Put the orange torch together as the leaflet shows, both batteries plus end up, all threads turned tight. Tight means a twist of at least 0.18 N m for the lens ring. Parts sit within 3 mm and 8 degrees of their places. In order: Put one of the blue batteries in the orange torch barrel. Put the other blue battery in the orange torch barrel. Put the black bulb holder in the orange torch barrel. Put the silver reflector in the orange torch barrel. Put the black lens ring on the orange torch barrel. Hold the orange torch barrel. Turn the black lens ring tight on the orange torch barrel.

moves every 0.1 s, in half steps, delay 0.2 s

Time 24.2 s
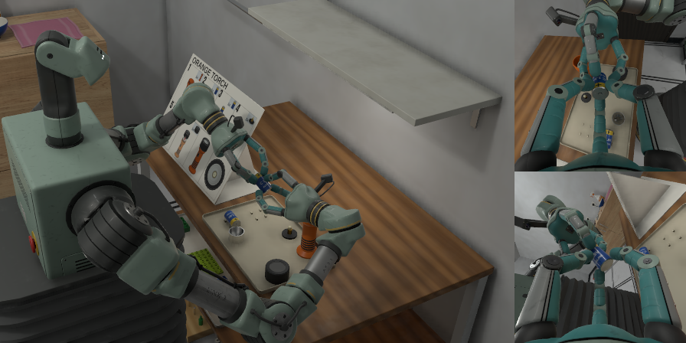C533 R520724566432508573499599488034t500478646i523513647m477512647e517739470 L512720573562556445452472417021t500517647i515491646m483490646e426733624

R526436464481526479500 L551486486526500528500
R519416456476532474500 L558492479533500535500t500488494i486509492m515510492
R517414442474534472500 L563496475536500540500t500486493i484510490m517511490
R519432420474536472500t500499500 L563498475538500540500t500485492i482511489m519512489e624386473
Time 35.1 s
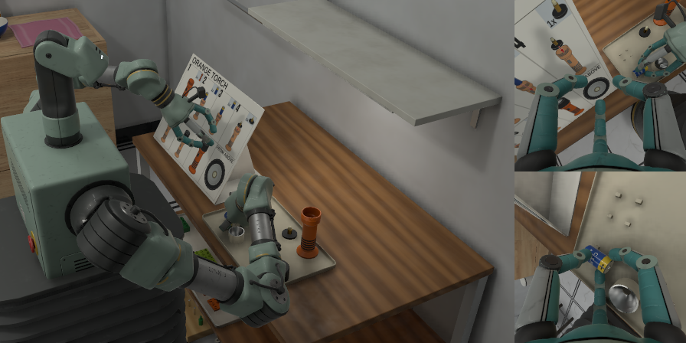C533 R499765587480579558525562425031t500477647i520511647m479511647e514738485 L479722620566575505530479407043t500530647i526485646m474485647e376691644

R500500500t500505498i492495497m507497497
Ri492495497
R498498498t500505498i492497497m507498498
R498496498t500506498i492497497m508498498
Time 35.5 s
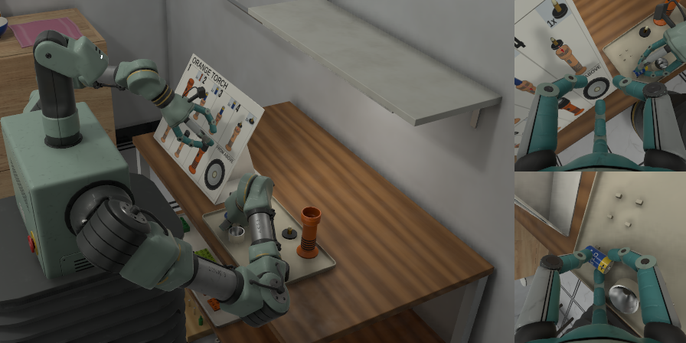C533 R499765588480579558525562425028t500478646i519510646m480509646e514737486 L478723620566575505530479407043t500530647i526485646m474485647e376691644

Rt500507497i491496496m509497496
Ri489496496m511496496
Rt500507497i488495495m512495495
Rt500507497i487495494m513494494
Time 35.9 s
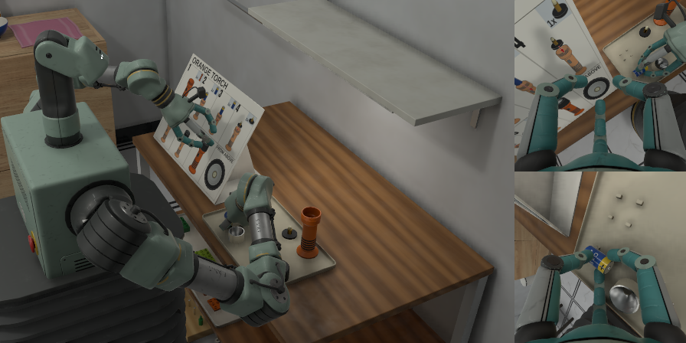C533 R499764588480579558525562425026t500480645i519510646m480509646e514737486 L479723620566575505530479407043t500530647i526485646m474485647e376691644

Rt500508497i486495494m514494494
Ri485494493m516493493
R500494498i485495493
R503474494499498496500
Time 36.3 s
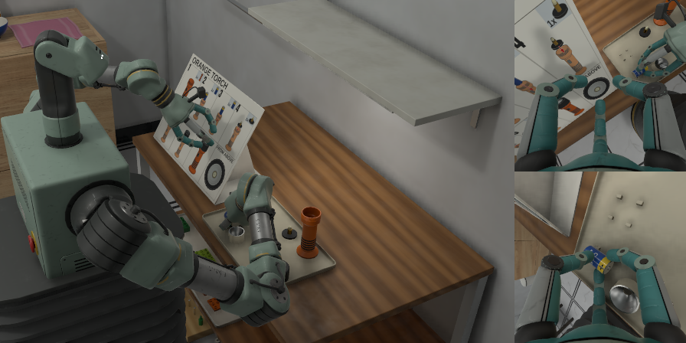C533 R499764588480579559525562425025t500481645i518509646m480509646e514737486 L479723620566575505530479407043t500530647i526485646m474485647e376691644

R507448493498494488500
R514430490495490477500t500504498i487497494m514496494e550430516
R520422487491484466500t500501500i489498496m513497495e564404520
R525422482488480460500i488498495m514497494e565390522
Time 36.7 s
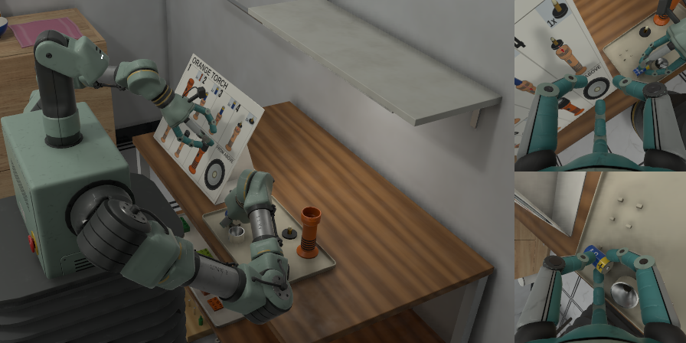C533 R500759587483580557529560425023t500484644i518509646m480508646e518733486 L479723620566575505530479407043t500530647i526485646m474485647e376691644

R529426480486478457500t500502499i486498494m515496493
R532426477484476457500t500504498i484497493m517496492
R534430477484476457500t500505498m518496492
R534430477482474457500t500504498
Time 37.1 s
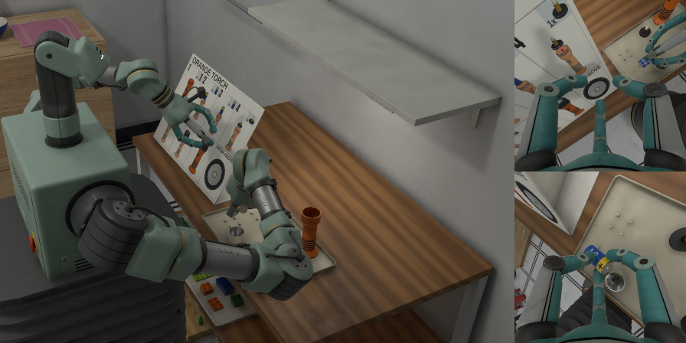C533 R504749585495586551549547426023t500483644i517509646m480508646e527717489 L479723620566575505530479407043t500530647i526485646m474485647e376691644

R534430477480474458500t500503499i484496493m517497493
R536430477478474458500i483496492
R534430477478474460500
R536432475476474460500
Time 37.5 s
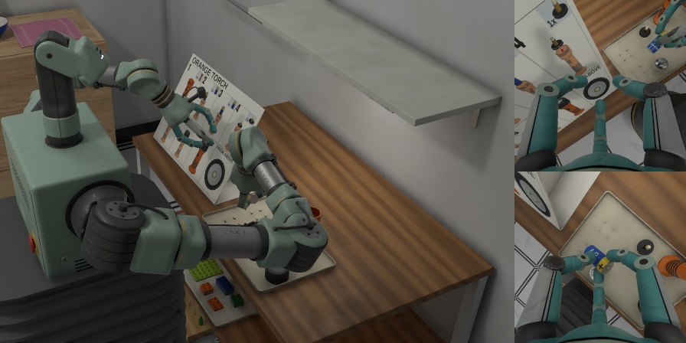C533 R510739581508590543567527431022t500484644i517510646m480509646e532701492 L479723620566575505530479407043t500530647i526485646m474485647e376691644

R538434476476474462500t500502499
R542438474473474463500m518497492
R545442471471474465500i483497492
R549448469471474465500
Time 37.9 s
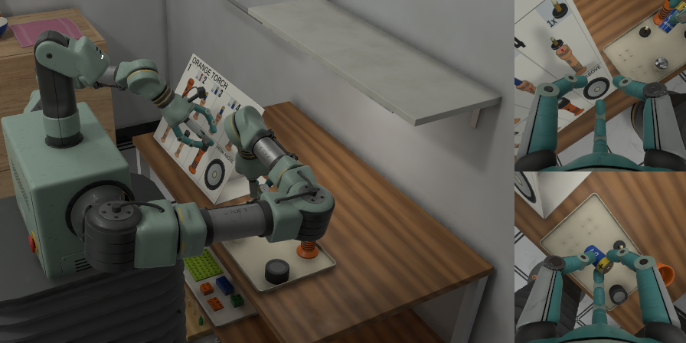C533 R516730578521592534579504439023t500484644i517510646m480509646e534684495 L479723620566575505530479407043t500530647i526485646m474485647e376691644

R554456466469474467500
R558468465469474467500t500501500
R561478461466474468500e494440499
R563488459466474470500e494452499
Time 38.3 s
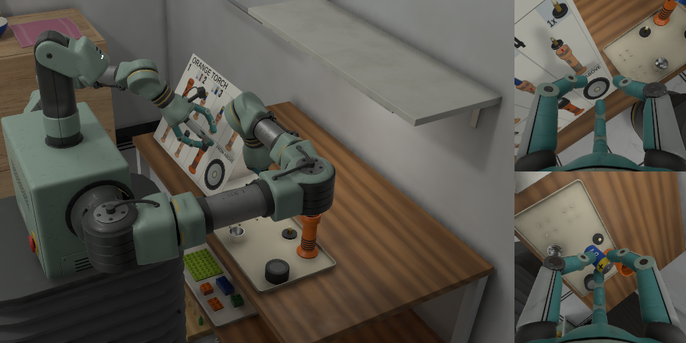C533 R524723573534591523585481451023t500484644i517510646m480509646e534670495 L479723620566575505530479407043t500530647i526485646m474485647e376691644

R565496460464474470500m519498492e494460499
R565504460464476472500
R563510461464476474500t500501500
R554518466469480479500
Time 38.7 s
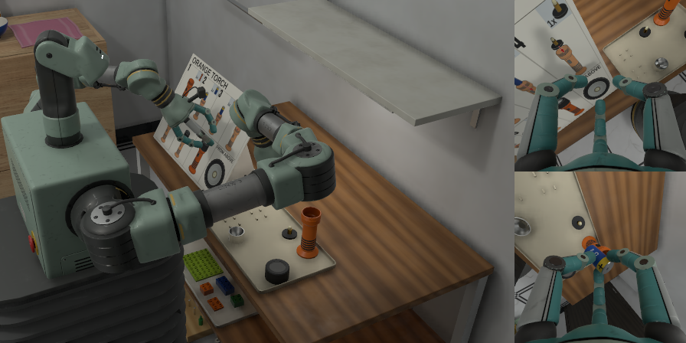C533 R535722567545588513586460468023t500484644i517510646m480509646e533663494 L479723620566575505530479407043t500530647i526485646m474485647e376691644

R543526472476486484500t499500500i483498492
R529522480485492490500
Rm519498491
hold
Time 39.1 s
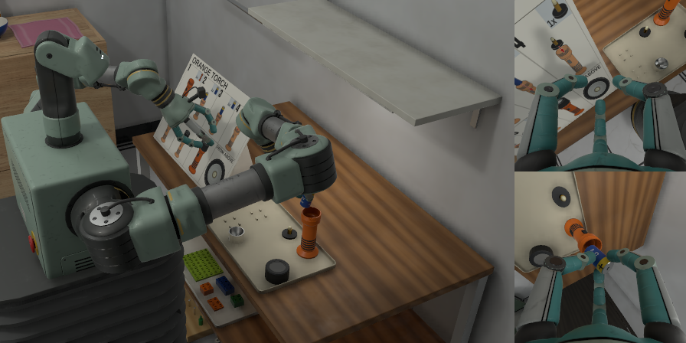C533 R542726563553585504584449482023t500483645i517510646m480509646e532661495 L479723620566575505530479407043t500530647i526485646m474485647e376691644

hold
hold
Rt499500500
Rt499500500
Rt499500500i483497492
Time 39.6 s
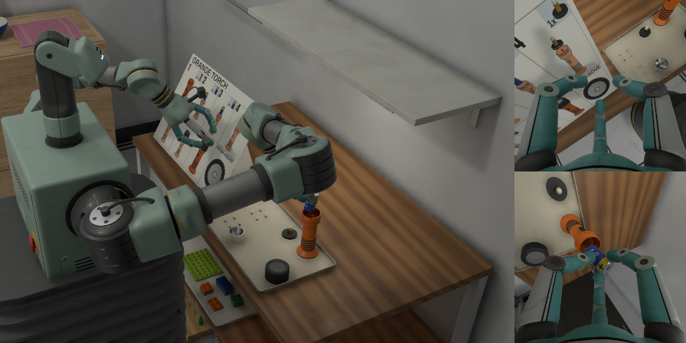C533 R543727562554584504583447483023t500483644i517510646m480509646e532661495 L479723620566575505530479407043t500530647i526485646m474485647e376691644

Rt499500500
Rt499500500
Rt499500500
Rt499500500
Rt499500500
Rt499500500
R498498498500500498500t499502499i479495490m525495487
R496500499500500488500t499507498i474492486m530492483
R494504499500500476500t499507497i474492485m531491482e484478528
R494506501502500464500t499506498i473492485m530492483e470466548
R494506501502500460500m528494485e465460553
R494504499501498470500t499505498
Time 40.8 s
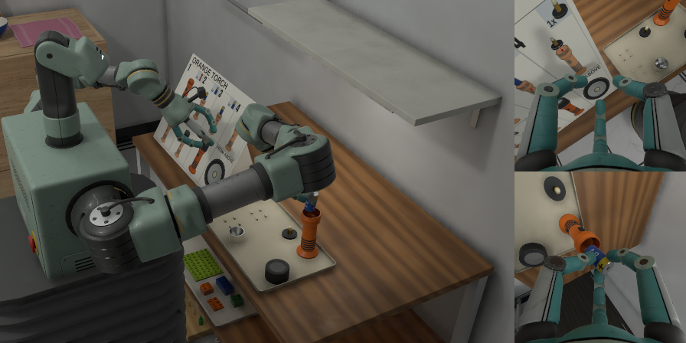C533 R543727563559581504580442483022t500485644i517510646m481509645e531659498 L479723620566575505530479407043t500530647i526485646m474485647e376691644

R496500497t499505498
R499498496499500492500t499505498
Rt499505498
Rt499504498
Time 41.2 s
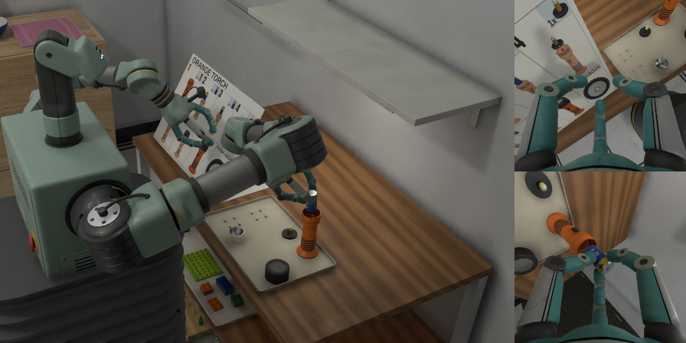C533 R543728563571571504570431484022t500485644i517510646m481509645e527655503 L478723620566575505530479407043t500530647i526485646m474485647e376691644

R498496498t499504498i473493484
Rt499504498
Rt499504498m528495484
Rt499504498i473494485
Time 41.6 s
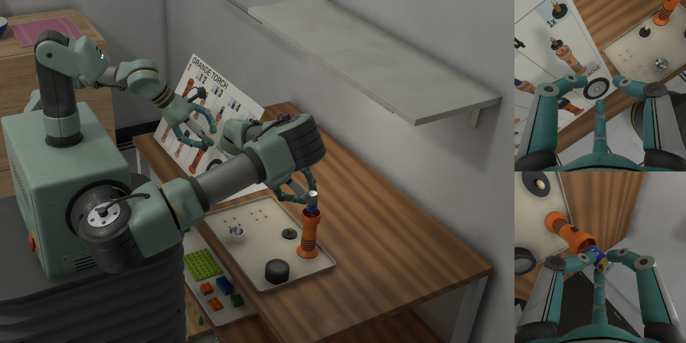C533 R543728563571570504569430484022t500485644i517510645m481509645e527655503 L479723620566575505530479407043t500530647i526485646m474485647e376691644

Rt499504498m529495484
Rt499503498
Rt499503499
Rt499503499
Rt499503499
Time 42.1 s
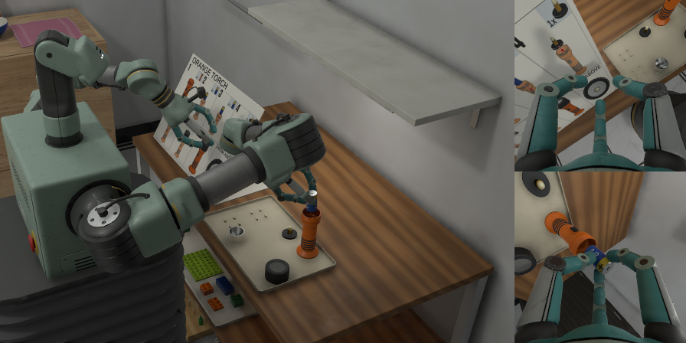C533 R543728563571570504569430484022t500484644i517510645m481509645e527655503 L479723620566575505530479407043t500530647i526485646m474485647e376691644

R499498496t499503499
R499500496t499503499
Rt499503499
Rt499503499
Rt499503499
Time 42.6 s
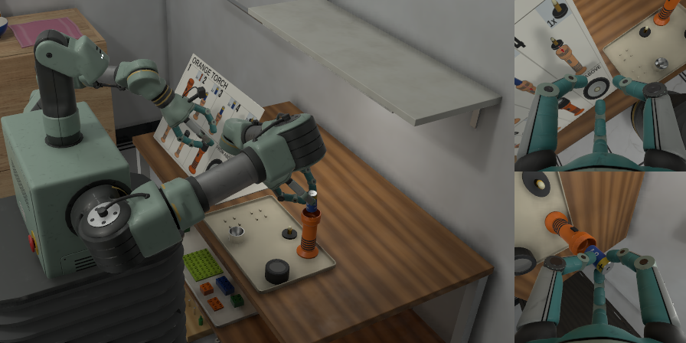C533 R543728563571570504569430484022t500484644i517510645m481509645e527655503 L479723620566575505530479407043t500530647i526485646m474485647e376691644

Rt499503499
Rt499503499
Rt499503499
R500498498501500506500t499503499
R503500496501500516500t499503499
R507504495502500527500t499503499
R511508494503500533500t499502499
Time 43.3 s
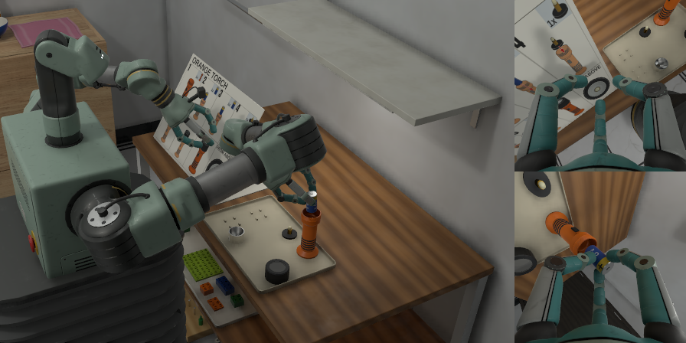C533 R543728563570572504571432484022t500484644i517510645m481509645e527655502 L478723620566575505530479407043t500530647i526485646m474485647e376691644

R511512496504498529500t499502499
R509516497503498521500t499502499
R504518499t499503499
R500516498501500504500t499503499
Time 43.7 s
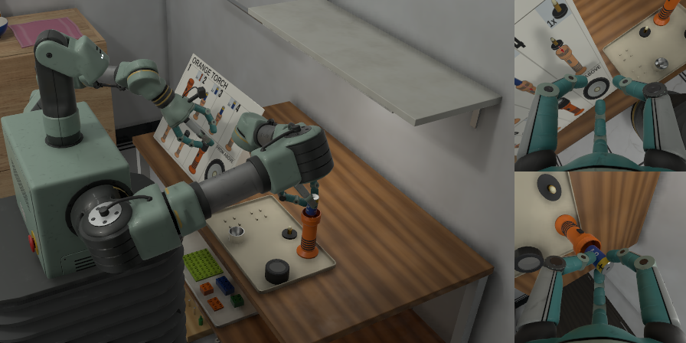C533 R544730563558581505581443483022t500484644i517510645m481509645e531659497 L479723620566575505530479407043t500530647i526485646m474485647e376691644

R498512498t499503499
R499510496t499503499
Rt499503499
Rt499503499
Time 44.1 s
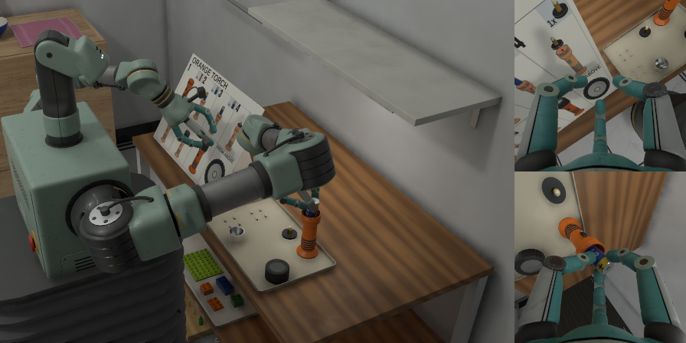C533 R544733563557582505582445483022t500484644i517510645m481509645e532661496 L478723620566575505530479407043t500530647i526485646m474485647e376691644

R498500498t499502499
Rt499502499
Rt499503499
Rt499503499
Rt499503499
R500496498t499501499i486496494m515495493
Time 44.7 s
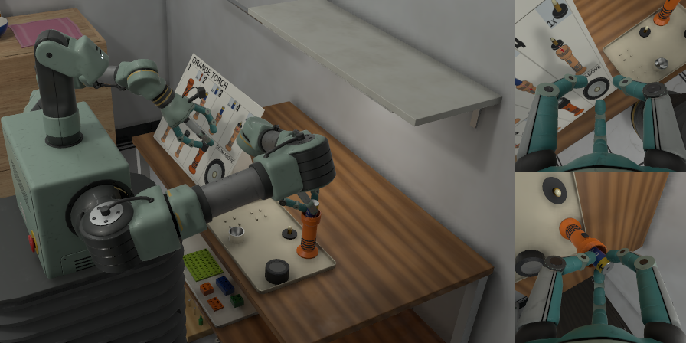C533 R544734563557582505582445483022t500484644i517510645m481509645e532661496 L479723620566575505530479407043t500530647i526485646m474485647e376691644

Rt500499500i499500500m501500500
R500494498t500498500i501501500m499501500
R498490498t500497500i502502500m498502500
R498488498i502502500
R499484496
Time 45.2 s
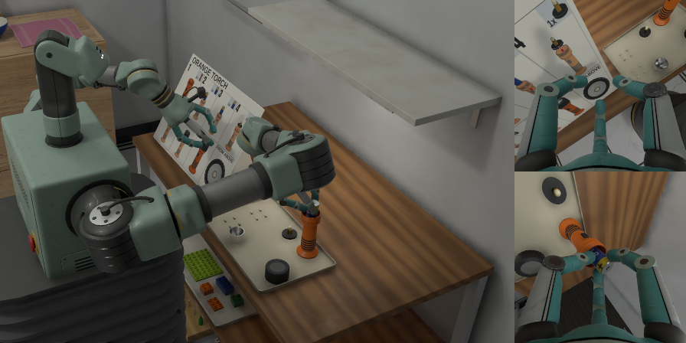C533 R544734563557582505582445483026t500483645i519510646m479509646e532661496 L479723620566575505530479407043t500530647i526485646m474485647e376691644

R494474499502502500500t500497501i501501500m500501500
R488456502504504501500t500496501i501501500m500502500
R472458514512508502500t500495502i502501501m500502501
R449480527522516501500m500502501
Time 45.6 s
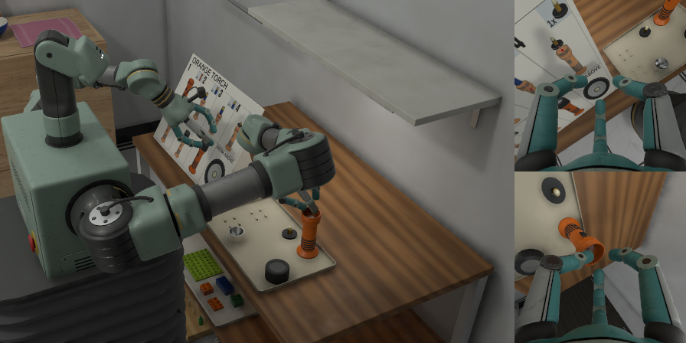C533 R544731563557582506582445482030t500479645i520512646m478510646e531659496 L479723620566575505530479407043t500530647i526485646m474485647e376691644

R436518535532522503500
R431550538538526504500t500499500e492548539
R438574535540528506500t500505500i495497500m504498500e489554543
R442586532540528506500t500505500e487552543
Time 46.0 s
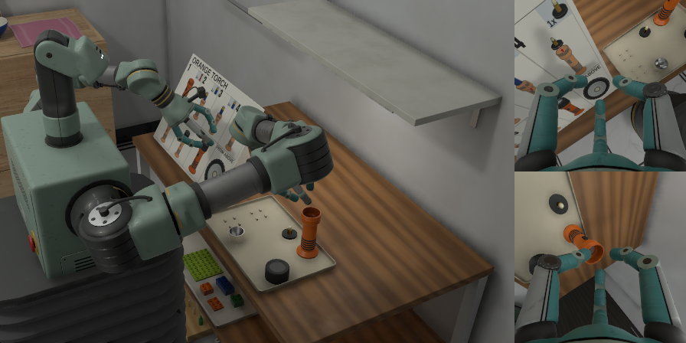C533 R537729567556582510580448470034t500475646i522512647m478512647e530660500 L478723620566575505530479407043t500530647i526485646m474485647e376691644

R451592527539528508500m504498500e488552539
R460596526539526508500t500503499i495497498m505498498e486550538
R476590523535522508500t500508497i489494495m511494495e489550529
R493580519525518506500t500500501i500501500m501500500
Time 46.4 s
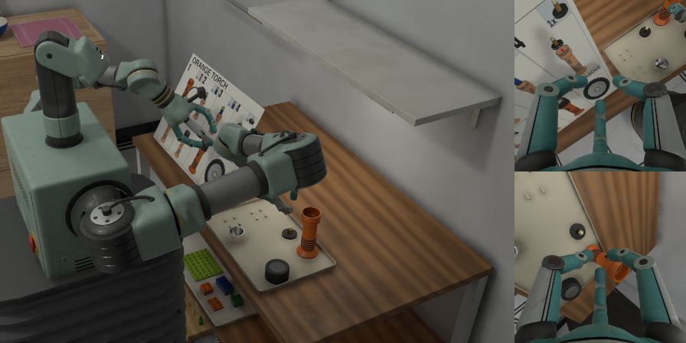C533 R529742572556581518576459449025t500480646i517510647m482510647e528668506 L479723620566575505530479407043t500530647i526485646m474485647e376691644

R506558513517512505500t500498501i503502501
R507534507t500496502
hold
hold
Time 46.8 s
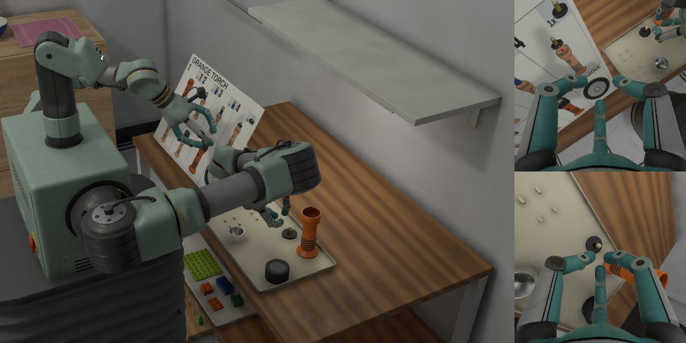C533 R528754576555580524572469438020t500481646i515509646m485509646e527674508 L479723620566575505530479407043t500530647i526485646m474485647e376692644

hold
hold
R512512502
R523526508
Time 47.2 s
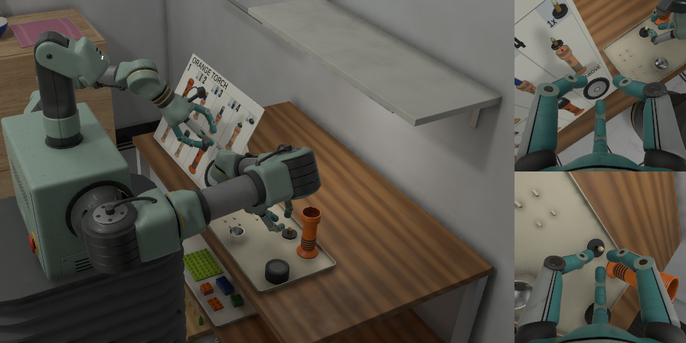C533 R528755576555580524571470437023t500480647i517510646m484510646e527675508 L478723620566575505530479407043t500530647i526485646m474485647e376692644

R529538511
R529538511500498500500
R523532508
R517524505t500505500i497498501m503498501
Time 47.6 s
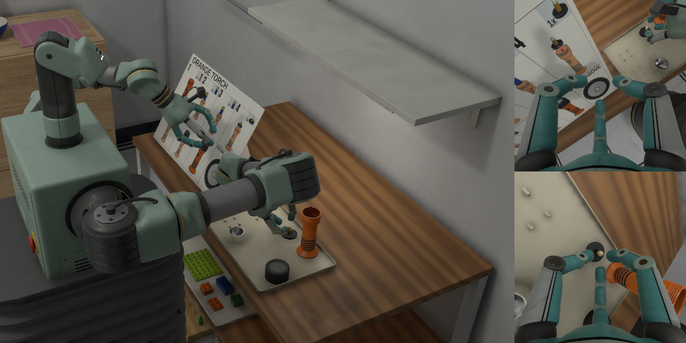C533 R532760578555580524571470437023t500481647i517510646m484510646e528679508 L479723620566575505530479407043t500530647i526485646m474485647e376692644

R512516502t500506500
R508508501t500506500i496498500m504497500
Rt500506500i495497500m505497500
Rt500506500i495497500m505497500
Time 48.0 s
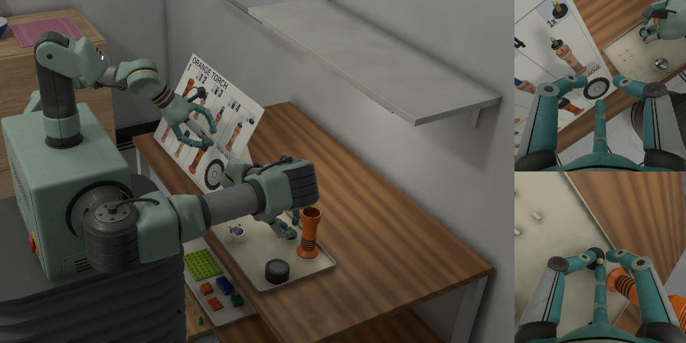C533 R534763579555580525572470437016t500486647i514508647m486508647e528682508 L479723620566575505530479407043t500530647i526485646m474485647e376692644

Rt500504500i495497500m503498500
Rt500500499m500499499
Rt500505497i495497497m506496496
Rt500508496i491495494m511493494
Ri492495495m510494495
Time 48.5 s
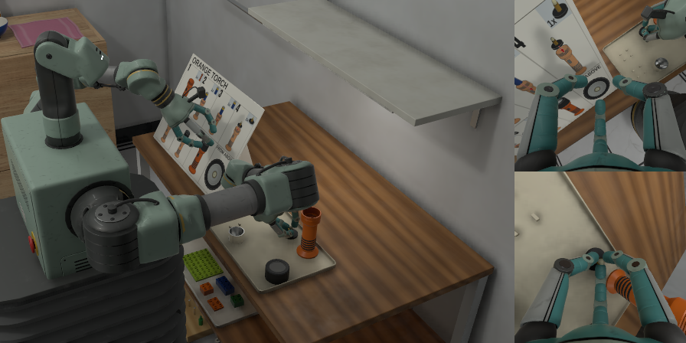C533 R534764579555580525572470437010t500488647i511506648m488507647e528682508 L478723620566575505530479407043t500530647i526485646m474485647e376692644

hold
R498492498m509494495
R498470498
R498440498498500502500
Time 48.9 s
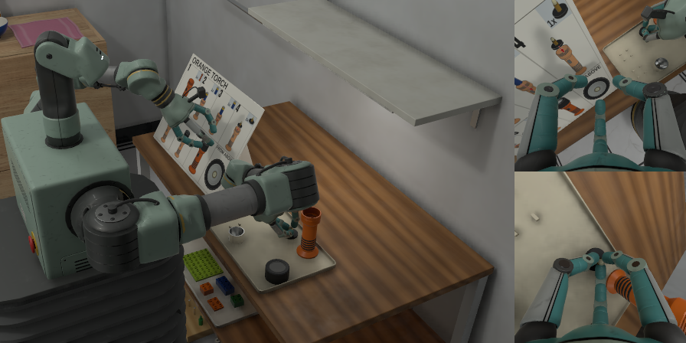C533 R534764579555580525572470437008t500490647i510506647m489507647e528682508 L478723620566575505530479407043t500530647i526485646m474485647e376692644

R500404498497500504500
R500380498497500508500
R501366494496500510500
R506360487496500512500
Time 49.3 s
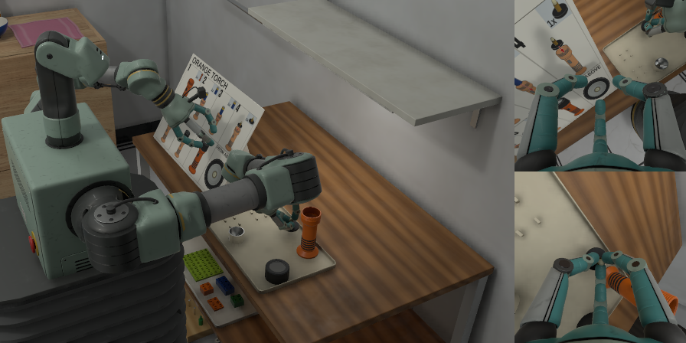C533 R534753579554581524572470438008t500489647i510506647m489507647e528674507 L479723620566575505530479407043t500530647i526485646m474485647e376692644

R517368468494500511500
R532382448494500511500
R546412426494500511500
R552442415496500512500
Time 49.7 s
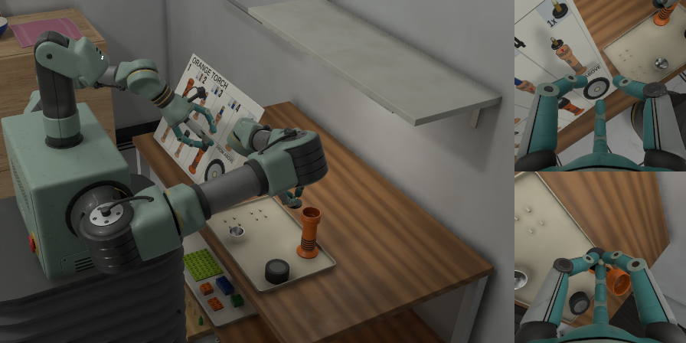C533 R536734576549584522574473438008t500489647i510506647m489507647e530660500 L478723620566575505530479407043t500530647i526485646m474485647e376692644

R548476423
R538500439497500506500
R522510461i492496496m508493496
hold
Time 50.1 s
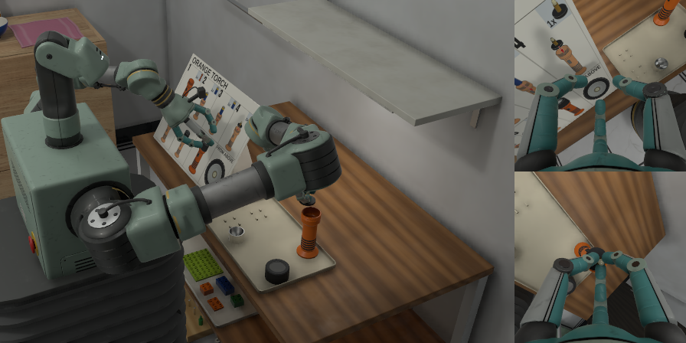C533 R544727564545587520575476439008t500489647i510506647m489507647e534656487 L479723620566575505530479407043t500530647i526485646m474485647e376692644

hold
hold
Ri493496496m509493494
hold
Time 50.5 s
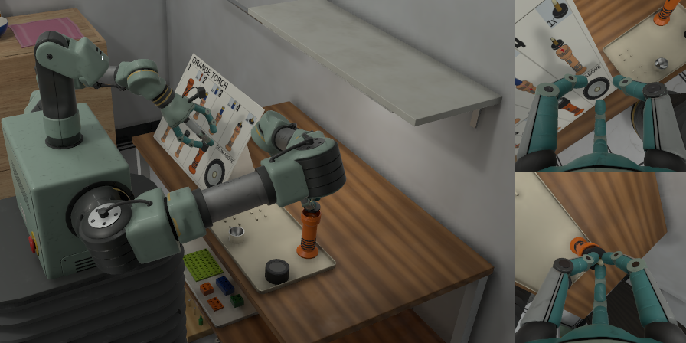C533 R545729562544588520575475439008t500489647i509506647m488507648e535656485 L478723620566575505530479407043t500530647i526485646m474485647e376692644

hold
hold
hold
R498500498
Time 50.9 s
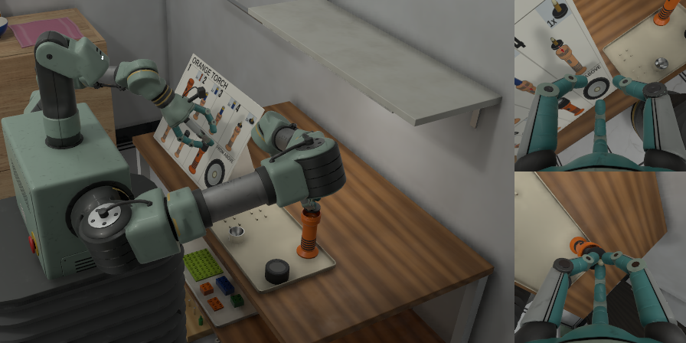C533 R545729562544588519575475439008t500489647i509506646m488506647e535656485 L479723620566575505530479407043t500530647i526485646m474485647e376692644

R498504498498500498500
R498508500495500495500
R498512500
R498512500
R498512498498500498500e502520510
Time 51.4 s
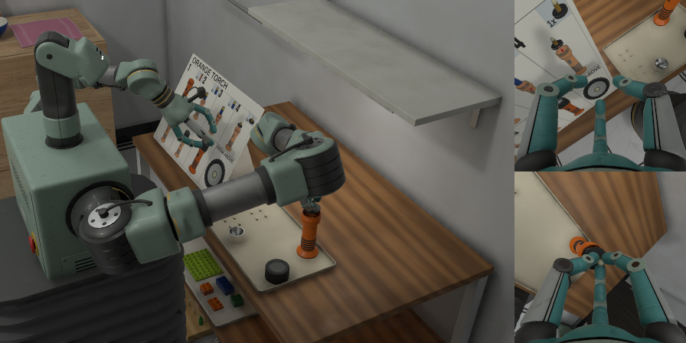C533 R545730562546587518575473440008t500489647i509506646m488506647e534657486 L479723620566575505530479407043t500530647i526485646m474485647e376692644

R498514498e503520507
R498514498
R498514498t499508496i494496496m510494495
R498514498
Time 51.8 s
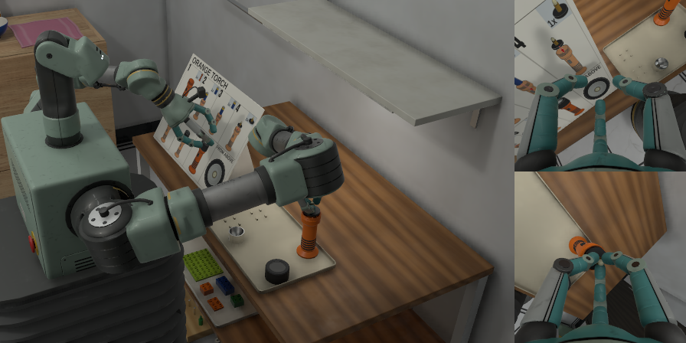C533 R545732562546587517575472440008t500489647i509506646m488506647e534659487 L479723620566575505530479407043t500530647i526485646m474485647e376691644

R498514498
R499512496
hold
hold
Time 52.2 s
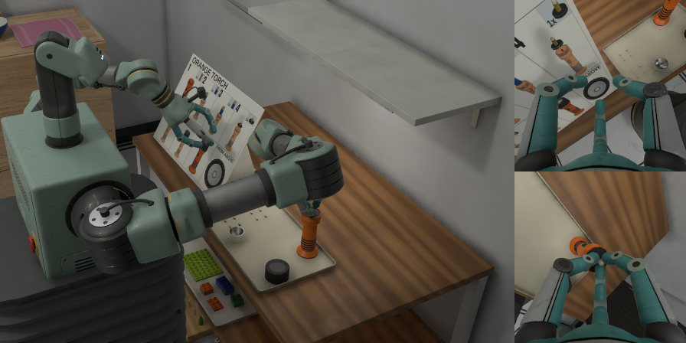C533 R545735562546587517575472440008t500490647i510506646m488507647e535660488 L479723620566575505530479407043t500530647i526485646m474485647e376691644

Rt499507496i495496497
hold
hold
Rt500504498i497498498m506496497
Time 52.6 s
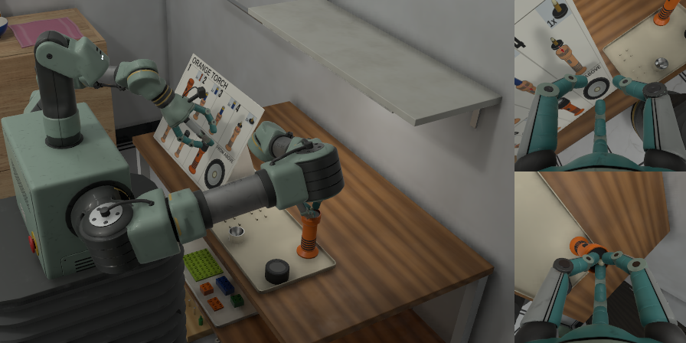C533 R545736562546587517575472440008t500490647i510506646m489507647e535661488 L479723620566575505530479407043t500530647i526485646m474485647e376691644

R498496498t500501500i499500500m501500500
R498494498t500499500i501501500m499501500
R498492498t500497500i502501500m497501500
R498488498t500496500i503502500m497502500
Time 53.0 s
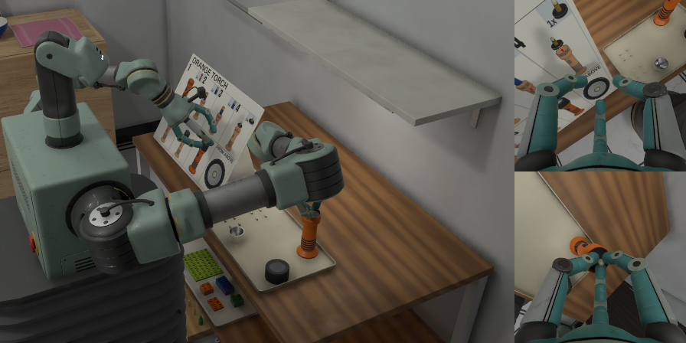C533 R545735562546587517575472440010t500489647i511507647m488508648e535661488 L479723620566575505530479407043t500530647i526485646m474485647e376691644

R496484499t500496500i503502500m496502500
R486470502497498504500t500496500i502501500m498501500
R469460505493492507500t500496500i503501500
R441472513488484514500t500489500i509505500m492504499
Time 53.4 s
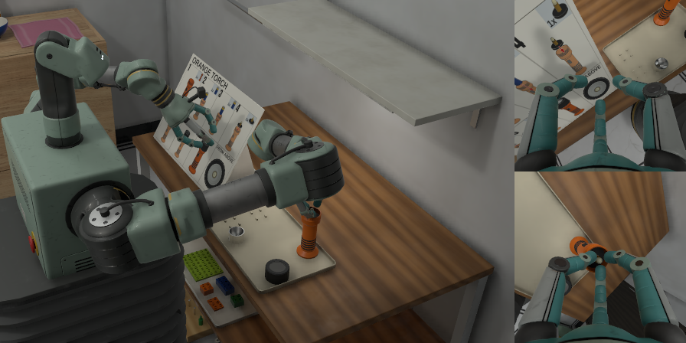C533 R544734562546587517575472440018t500484647i514508646m484510648e534659488 L479723620566575505530479407043t500530647i526485646m474485647e376691644

R418494520481476519500t500483500i516509500m486508499
R401520525478470525500
R397534526476466527500m491505500
R395542526477464529500
